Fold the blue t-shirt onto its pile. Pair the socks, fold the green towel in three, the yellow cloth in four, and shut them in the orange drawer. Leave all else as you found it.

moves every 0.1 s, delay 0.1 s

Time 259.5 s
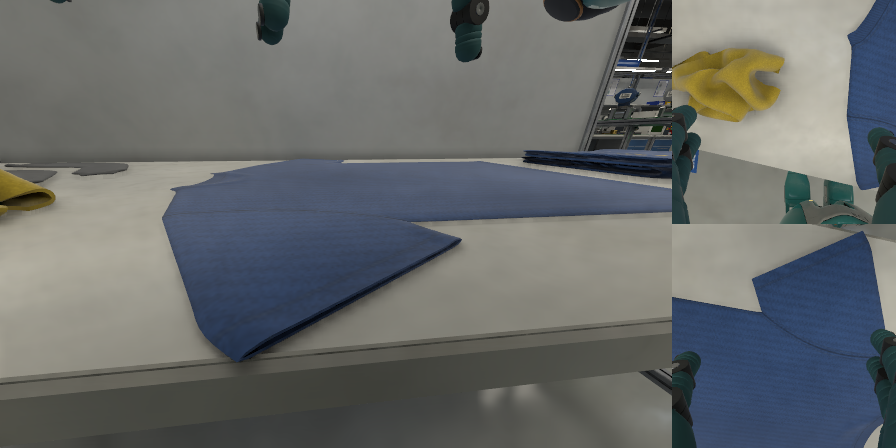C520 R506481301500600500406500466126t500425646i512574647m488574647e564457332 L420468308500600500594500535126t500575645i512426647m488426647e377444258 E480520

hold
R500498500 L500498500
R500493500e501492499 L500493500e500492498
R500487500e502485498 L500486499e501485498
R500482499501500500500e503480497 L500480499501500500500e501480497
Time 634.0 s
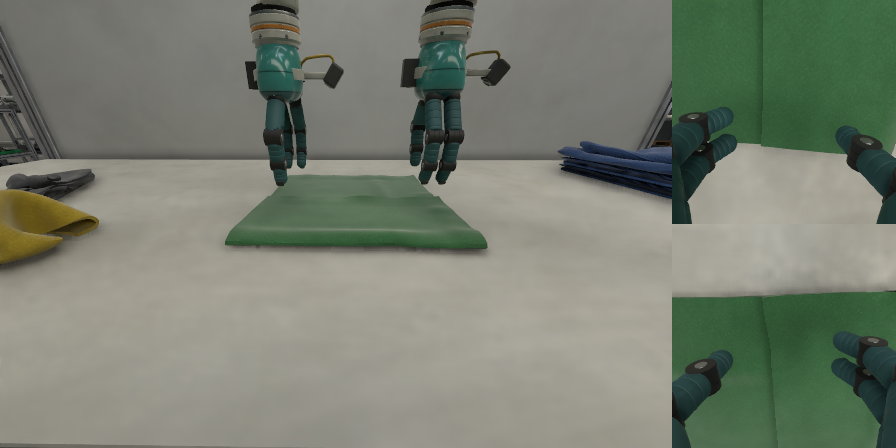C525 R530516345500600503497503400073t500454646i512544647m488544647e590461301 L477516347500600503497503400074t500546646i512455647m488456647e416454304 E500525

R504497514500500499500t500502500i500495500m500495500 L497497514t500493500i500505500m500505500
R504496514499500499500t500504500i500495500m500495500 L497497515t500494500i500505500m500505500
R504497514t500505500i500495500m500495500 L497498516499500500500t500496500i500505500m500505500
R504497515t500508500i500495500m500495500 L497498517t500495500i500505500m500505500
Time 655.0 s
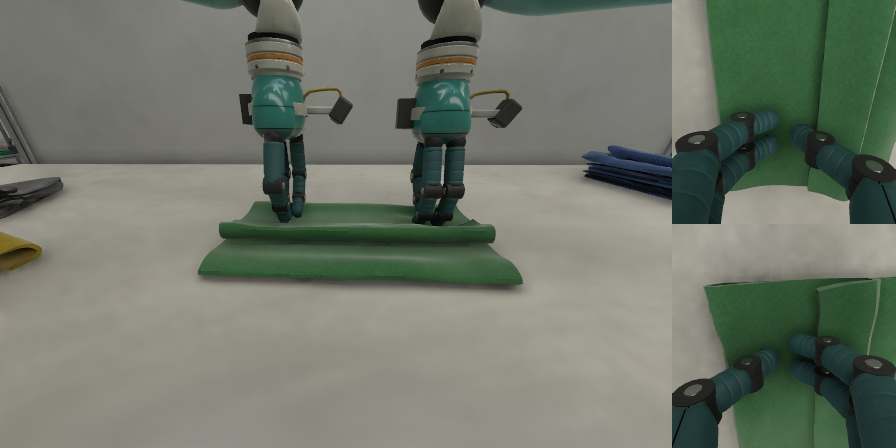C525 R526528325500600493496493400008t500487645i512512646m488512646e594470299 L479527327499600494497494400008t500513646i512488647m488488647e412460303 E500525

Ri500499501
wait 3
L500501500i500499499
R501502500
hold
Ri500500499 L500501500
Li500500501
L500501500
R500503500 L500501500
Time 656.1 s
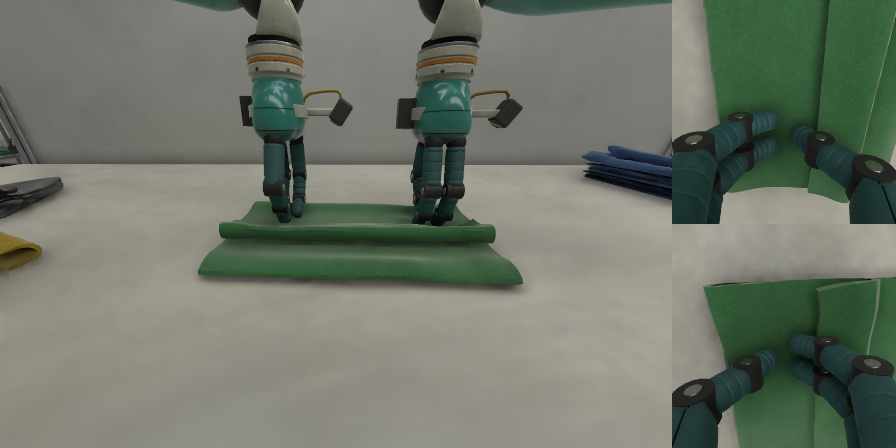C525 R526528325500600493497493400008t500487645i512512646m488512647e594470299 L479527326499600494497494400008t500513646i512488647m488488646e412460303 E500525

L500502500m500500501
hold
L500501500
hold
Rt500499501
R501502499t500496501i500503501m500503500 Lt500502500i500498500m500497500
L500501499t500503500i500497500
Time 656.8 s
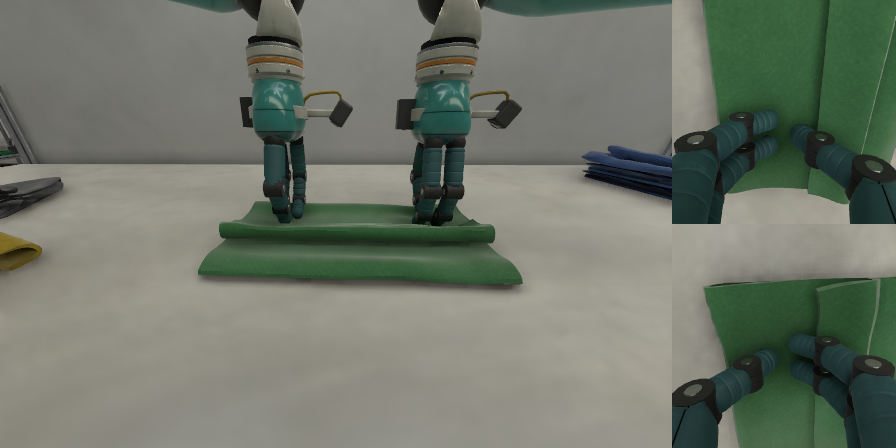C525 R526528325500600494496494400008t500487645i512512646m488512647e594470299 L479528326499600494497494400008t500513646i512488647m488488647e412460303 E500525

R500502498t500494501i500505501m500506500 L500501498t500504500i500496500m500495500
R500502497t500493501i500506501m500507500 L500500497t500505500i500494500m500494500
R500502496t500492500i500507500m500508500 L500500497t500506500i500494500m500493500
R500502497t500491500i500509500m500509500 L500501498t500507500i500493500m500492500
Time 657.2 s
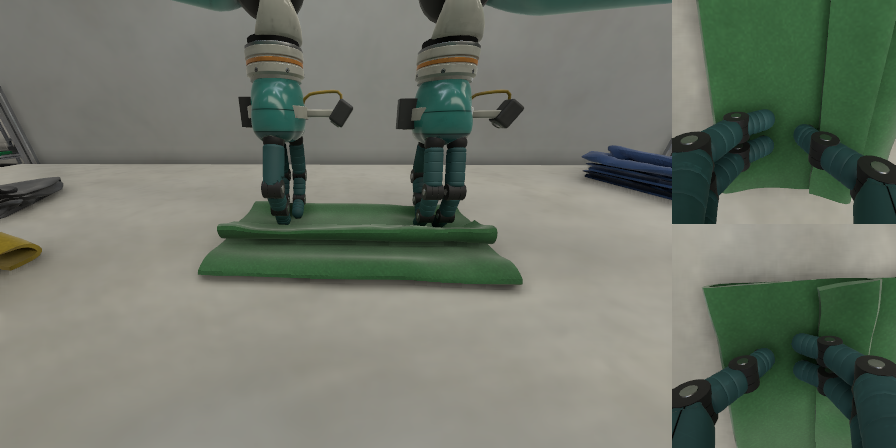C525 R526528323500600494496494400017t500482645i512516646m488517646e594470299 L479528325499600494497494400018t500518645i512483646m488483646e411460303 E500525

R501502497t500491500i500510500m500509500 L500501498t500507499i500492500m500492500
R501501497t500491501i500510501m500508501 L499501498t500507499i500492500m500492500
R500501498t500489501i500510501m500509501 L500501498t500506500i500491501m500491500
R500502498i500508500 L500501497t500501501
